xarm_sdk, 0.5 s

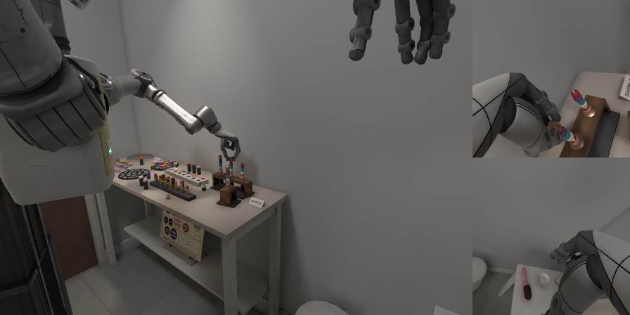R 500 -454 1338, 0 0 -100, 100 0 0, 104, tips 9 -10 133, 25 112 135, 7 113 135, -11 113 131. L 615 363 971, 1 0 -100, -98 19 -1, 11, tips 16 -38 134, 25 -65 136, 7 -64 135, -11 -46 60. Base. Camera 169 -697 1298, 39 88 -27, 91 -42 -2
right.set_servo_cartesian([500.1, -453.8, 1337.6, -179.8, -0.1, 90.0])
right.set_gripper_position(850)
right.move_thumb(8.8, -10.0, 133.1)
right.move_index(24.9, 112.3, 134.9)
right.move_middle(6.5, 112.7, 135.3)
right.move_ring(-11.4, 113.1, 131.3)
left.set_servo_cartesian([615.3, 363.1, 970.7, -179.7, 0.0, -101.1])
left.set_gripper_position(87)
left.move_thumb(16.4, -37.7, 134.0)
left.move_index(25.2, -64.9, 135.6)
left.move_middle(6.7, -64.1, 134.8)
left.move_ring(-10.9, -46.4, 60.2)
base.move(0.0, 0.0, 0.0)

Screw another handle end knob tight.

right.set_servo_cartesian([499.5, -453.3, 1338.0, -179.9, -0.1, 90.0])
right.move_thumb(8.8, -9.9, 133.1)
left.set_servo_cartesian([615.4, 362.5, 970.1, -179.9, -0.2, -78.9])
left.set_gripper_position(102)
left.move_thumb(16.4, -36.6, 134.2)
left.move_index(25.3, -65.9, 135.7)
left.move_middle(6.7, -65.3, 135.4)
left.move_ring(-10.9, -46.1, 60.5)
base.move(0.1, 0.1, 0.0)
